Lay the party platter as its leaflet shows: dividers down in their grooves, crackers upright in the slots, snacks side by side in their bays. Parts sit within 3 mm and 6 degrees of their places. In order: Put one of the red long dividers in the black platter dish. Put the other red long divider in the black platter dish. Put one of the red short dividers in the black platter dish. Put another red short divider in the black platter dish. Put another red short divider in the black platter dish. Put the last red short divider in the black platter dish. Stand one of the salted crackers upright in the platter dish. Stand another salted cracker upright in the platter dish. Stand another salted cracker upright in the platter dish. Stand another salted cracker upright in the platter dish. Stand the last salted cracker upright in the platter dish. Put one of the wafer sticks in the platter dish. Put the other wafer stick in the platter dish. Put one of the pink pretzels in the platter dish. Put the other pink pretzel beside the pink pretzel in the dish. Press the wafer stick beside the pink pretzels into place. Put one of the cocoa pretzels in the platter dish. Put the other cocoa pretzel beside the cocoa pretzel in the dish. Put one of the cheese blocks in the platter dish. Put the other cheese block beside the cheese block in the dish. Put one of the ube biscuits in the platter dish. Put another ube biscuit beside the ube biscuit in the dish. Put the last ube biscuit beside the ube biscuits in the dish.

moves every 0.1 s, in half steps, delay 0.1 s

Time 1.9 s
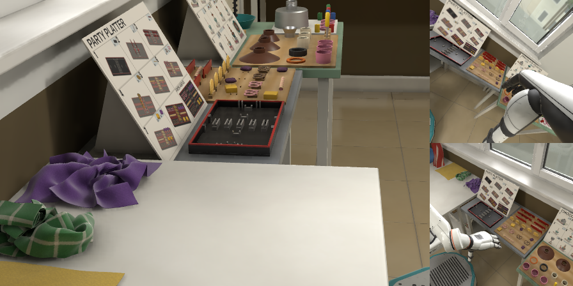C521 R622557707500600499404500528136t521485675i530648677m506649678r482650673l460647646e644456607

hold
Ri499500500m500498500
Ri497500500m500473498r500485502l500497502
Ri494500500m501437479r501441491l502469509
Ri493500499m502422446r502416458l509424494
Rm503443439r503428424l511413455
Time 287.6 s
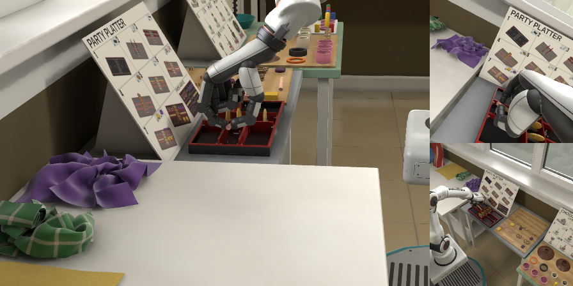C521 R503623590497598482403501524000t525554655i526579657m509563593r486559583l470558575e622503618

R501500503
hold
hold
R504506505499500502500
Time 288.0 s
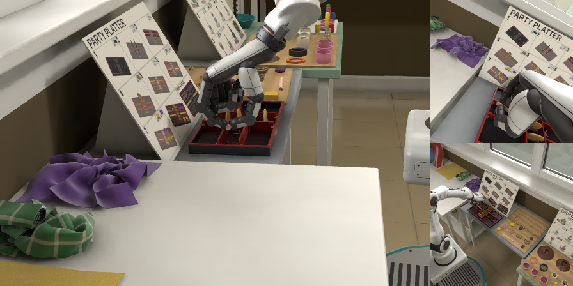C521 R502623590497598482403501524000t525554655i526579657m509563593r486559583l470558575e622503618

R506514506496500502500
R504516505496498502500
R501512503
R502506501
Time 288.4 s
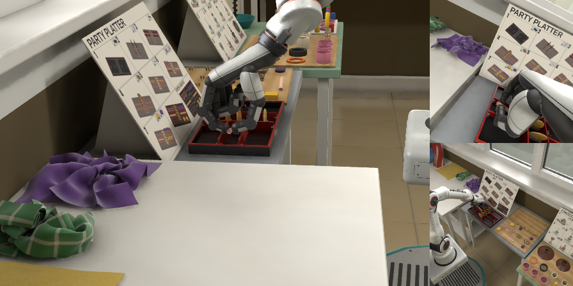C521 R503626591496598480403501523000t525554655i526579657m509563593r486559583l470558575e622503618

hold
R502498501
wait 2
R501498503
hold
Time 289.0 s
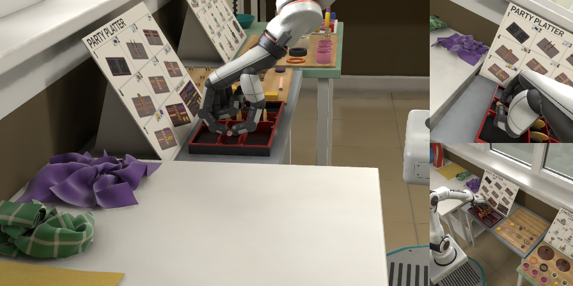C521 R503626591496598480403501523000t525554655i526579657m509563593r486559583l470558575e621503618

hold
Ri500496498
hold
hold
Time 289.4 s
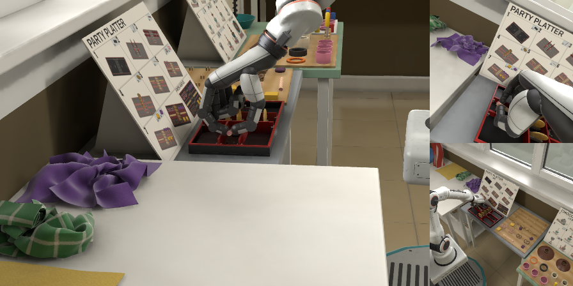C521 R503626591496598480403501523000t525554655i526579657m509563593r486559583l470558575e621503618

Rt500502499i500498499
Rt500501500i500501500
Rt500499500
Rt500498500i500502500
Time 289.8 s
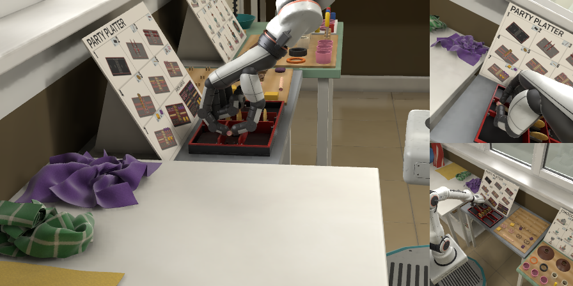C521 R503626591496598480403501523000t525554655i526580657m509563593r486559583l470558575e621503618

Rt500497500i500502500
Rt500498500m500500501r500500501l500500501
Rm500501505r500499503l500500504
Rm500500508
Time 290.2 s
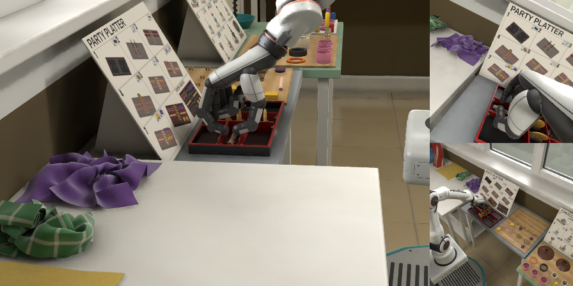C521 R503626591496598480403501523000t524551655i526582657m509563593r486559583l469558576e621503618

R500488504m500500504r500499503l500500504
R502466508m500500503r500500503
R511458531m500500503r500500503l500500502
R522468566503498499500r500500503l500500502
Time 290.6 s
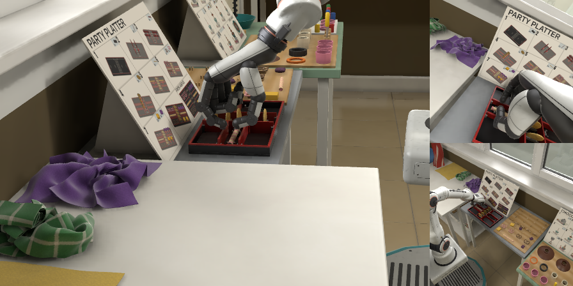C521 R503622592496598480403500523000t524551655i526582657m509563599r486558588l469558580e623503618

R530482593506498499500m499500503r500500503
R533492604506498499500m499500503r500500503l501499502
R533498607506496499500r500500503
R533500607507496497500m500500502
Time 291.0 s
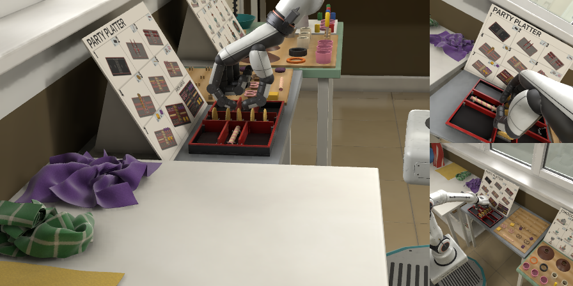C521 R509619612496598483402500521000t524551655i526583657m509562604r486558591l469557583e633502621

R535500608508498498500m500500502r500499502l501499501
R533502607508498498500
R534502610508496498500m500500501l501499501
R535500608507496497500
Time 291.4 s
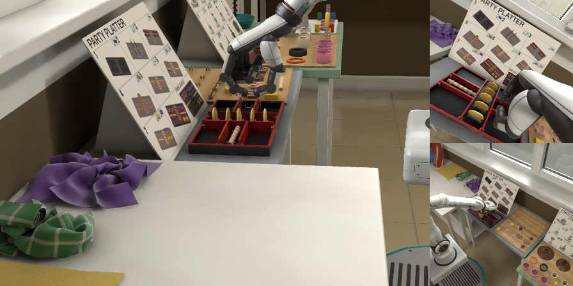C521 R517619635497599486402500519000t524551655i526583657m509562605r486557594l470556584e637502620

R535500608507496497500
R533502607508498498500
R533502607509498497500
R534502605508496495500
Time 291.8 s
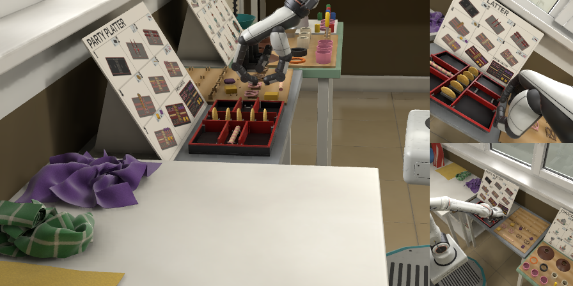C521 R524618658497599490401499516000t524551655i526583657m509562605r486557594l470555584e636502620

R534502605507496497500
R534502605508498498500
R534502605508498498500
R534502603507498497500
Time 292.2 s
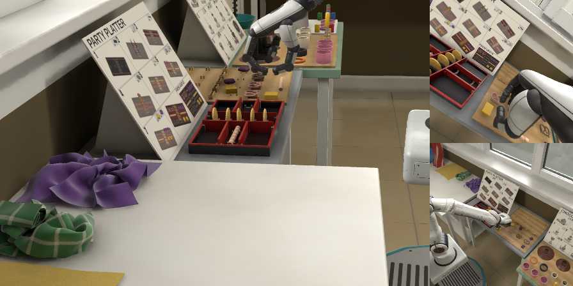C521 R531619681498600494401499514000t524551655i526583657m509562605r486557594l470555584e631502624

R532508599507498497500
R530518593507498497500
R524530577507498497500
R518538557
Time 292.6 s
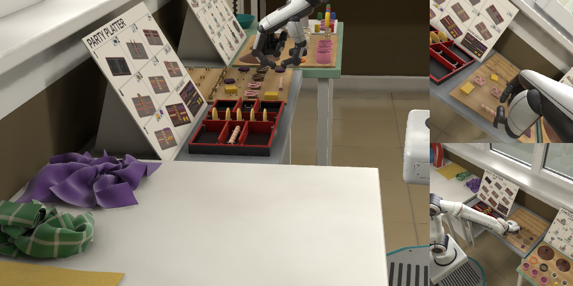C521 R538621702499600498401499512000t524551655i526583657m509562605r486557594l470555584e626504633

R513532532
R505516510
R500500500
hold
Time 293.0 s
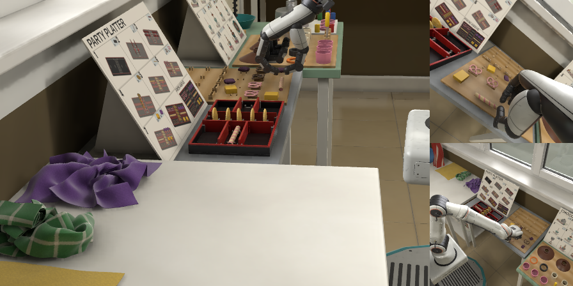C521 R540627709500600498401500511000t524551655i526583657m509562605r486557594l470555584e622505640

hold
hold
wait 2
R499500497
hold
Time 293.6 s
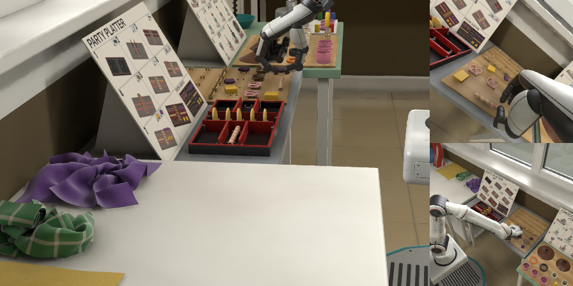C521 R540627708500600499401500511000t524551655i526583657m509562605r486557594l470555584e622505639

R501500498
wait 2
R503514499t500498500i499502500
R502530501502498501500t500497500i499503500
R500532500
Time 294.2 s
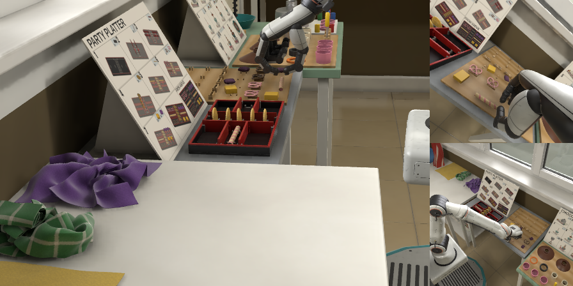C521 R540628708500600499401500511001t524550655i526583657m509562605r486557594l470555584e622505640

R500522500
R501510498
hold
R503502499
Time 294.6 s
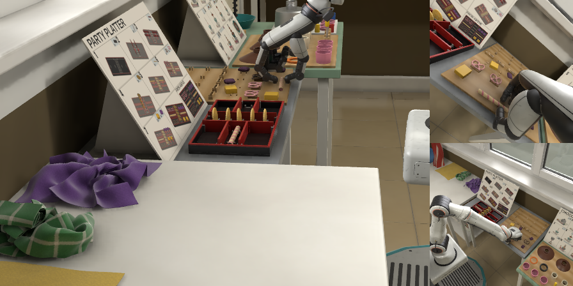C521 R540633709499600500401499511004t524548655i525585656m509562606r486557594l470555584e620506643

hold
Rt500504499i500498500
Rt500507500i500495501
Rt500506500
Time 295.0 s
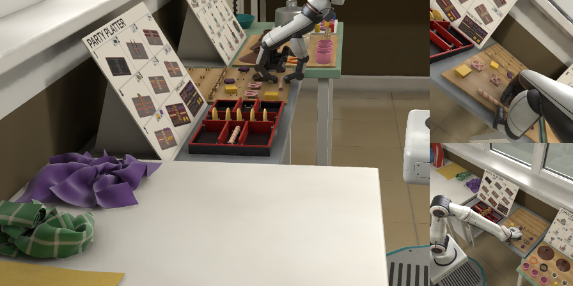C521 R540633709499600500401499511002t524550655i525584656m509562606r486557594l470555584e620506643

Ri501496500
Rt500498500i500498500
R501502498t500500499i500498499m500500499r500500499l500500499
R501500498t500502498i500498499m500500495r500500496l500500497
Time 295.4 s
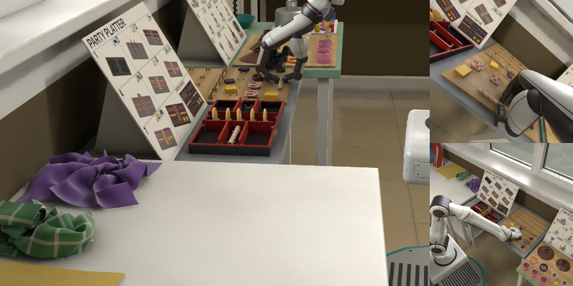C521 R540633709499600500401499511000t524553655i526581656m509562605r486557594l470555584e620506643

R501498498i500498499l501500496
R501496498i500497499m500500495r500500496l501501496
R501490498m500500496r500500496l501501496
R499478497m500500496r500500496
